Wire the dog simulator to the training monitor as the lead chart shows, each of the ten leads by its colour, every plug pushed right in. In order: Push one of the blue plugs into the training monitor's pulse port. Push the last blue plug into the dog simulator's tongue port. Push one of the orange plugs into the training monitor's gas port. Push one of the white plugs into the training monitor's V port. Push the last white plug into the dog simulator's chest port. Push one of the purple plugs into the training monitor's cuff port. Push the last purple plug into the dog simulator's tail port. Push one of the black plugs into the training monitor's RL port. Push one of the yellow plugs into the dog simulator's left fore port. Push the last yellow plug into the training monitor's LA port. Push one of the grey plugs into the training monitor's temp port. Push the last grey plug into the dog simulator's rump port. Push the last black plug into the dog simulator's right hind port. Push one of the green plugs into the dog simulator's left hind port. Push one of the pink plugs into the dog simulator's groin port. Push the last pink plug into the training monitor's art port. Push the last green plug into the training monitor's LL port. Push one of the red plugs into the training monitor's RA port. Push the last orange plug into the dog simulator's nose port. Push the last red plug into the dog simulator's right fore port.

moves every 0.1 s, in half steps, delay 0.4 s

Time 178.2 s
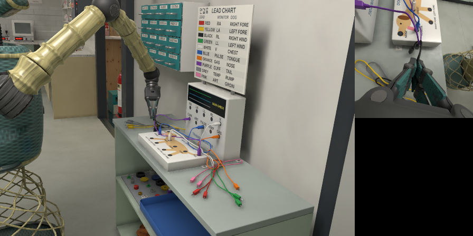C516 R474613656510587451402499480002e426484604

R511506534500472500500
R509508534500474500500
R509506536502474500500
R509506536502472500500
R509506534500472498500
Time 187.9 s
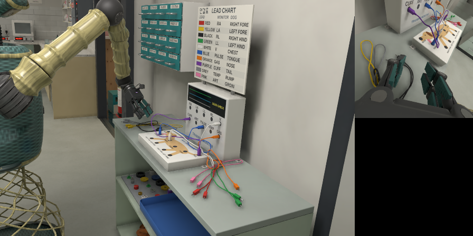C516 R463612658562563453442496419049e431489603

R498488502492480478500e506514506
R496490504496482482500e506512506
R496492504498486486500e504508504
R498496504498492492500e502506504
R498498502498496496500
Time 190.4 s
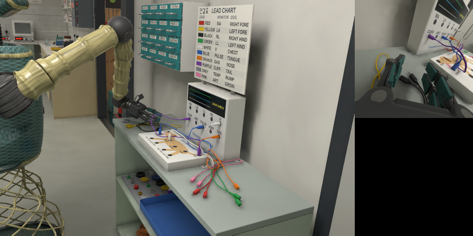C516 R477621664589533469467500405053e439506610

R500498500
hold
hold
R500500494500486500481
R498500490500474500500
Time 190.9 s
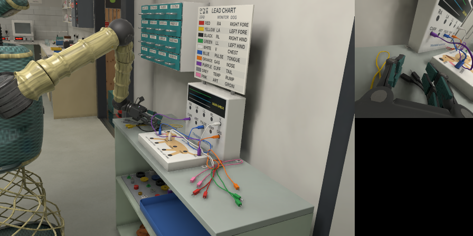C516 R478624664589533470468500405053e440508611

R498500488500472502500e506476474
R498502488498472504500e508476470
R498502488498470502500e506476472
R496500488500470502500
R498500488500472502500
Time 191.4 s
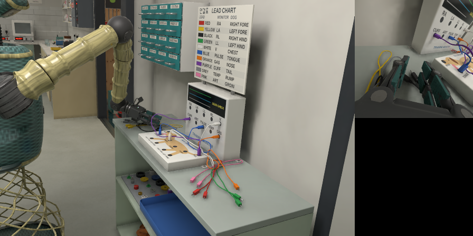C516 R477624663593533484483500402034e440504608

R498500488500472502500
R498502488500470504500e511480464
R498500488500470504500e515482460
R498500488500472502500e513484462
R496502488500472502500e513486462
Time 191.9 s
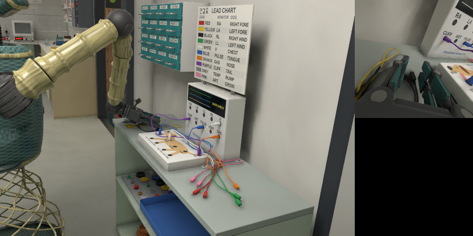C516 R477624659593535509510499401034e441498601

R496502488500470502500e515486460
R498500488500472502500e515488460
R498500494500484502500e510492474
hold
hold
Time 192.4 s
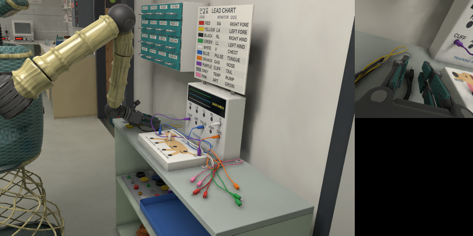C516 R476624656586537535538500407034e445494590

hold
R500500498
hold
hold
R500500500500500500487
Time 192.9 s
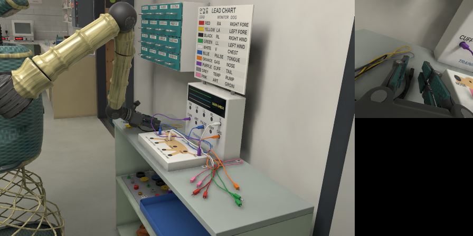C516 R476624655583538541544500410034e446493587

R498502500
R498504498500502498500
R498506496
R498506496500502498500
R498508498
R500510500
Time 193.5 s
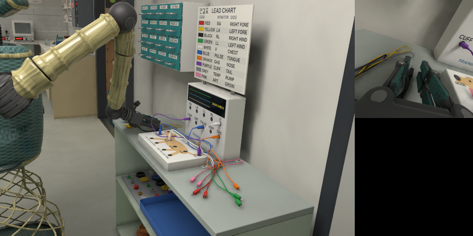C516 R476625655583538541544500410021e446493588

R500510500
R500510500
R498510500
R498510500
R500500500
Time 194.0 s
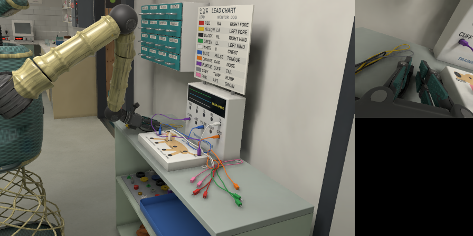C516 R475627654584537540543500410021e447496590

R500498500500500500500
hold
hold
hold
hold
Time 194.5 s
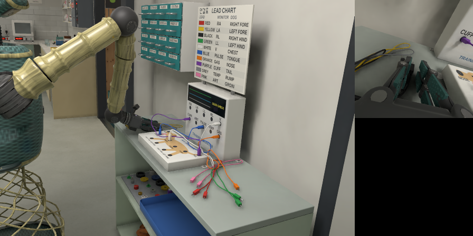C516 R475629654584536540543500410021e447497590

hold
R506500504
R514500508
R520500508
R518500508
R510500506
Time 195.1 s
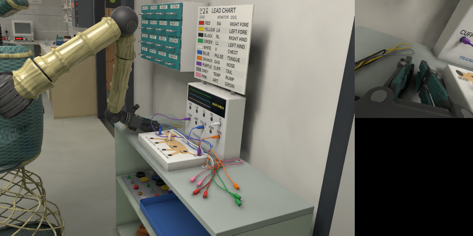C516 R475628654584536540543500410021e447497590

R502500502500500500478
R500500500
hold
hold
hold
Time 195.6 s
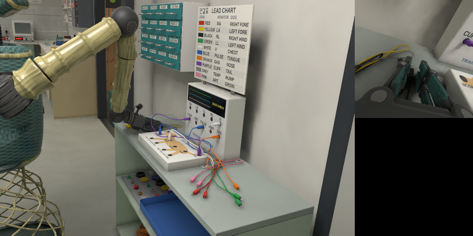C516 R479629656584536540543500410021e447497590

hold
R500472500
R500446500e480456474
R498434500e479448466
R500436500e474450468
R502436502e472450468
